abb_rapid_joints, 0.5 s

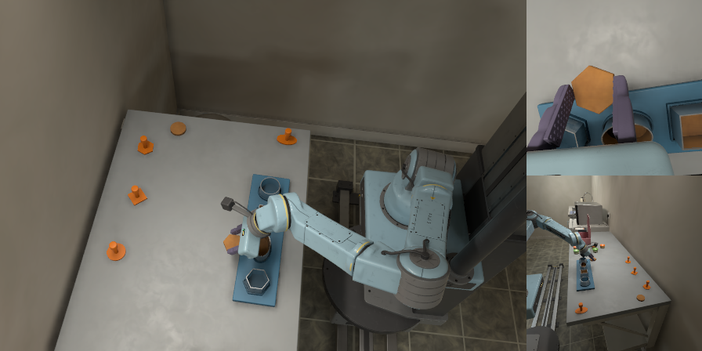R joints -79 65 -82 122 88 51 114, 544 187 92, 59 -3 -81, -4 -100 2, 43. Torso joints 466. Base. Camera 498 733 1276, -1 -52 -85, -99 -8 6
MoveAbsJ [-79.3,65.0,-81.9,122.5,88.0,50.8,113.7], vmax, fine, tool0;
g_MoveTo 43.2;
Set_torso [466.4];
Set_base [0.0,0.0,0.0];

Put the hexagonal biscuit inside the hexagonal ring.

MoveAbsJ [-94.2,67.3,-84.0,125.1,82.6,47.4,130.9], vmax, fine, tool0;
g_MoveTo 36.6;
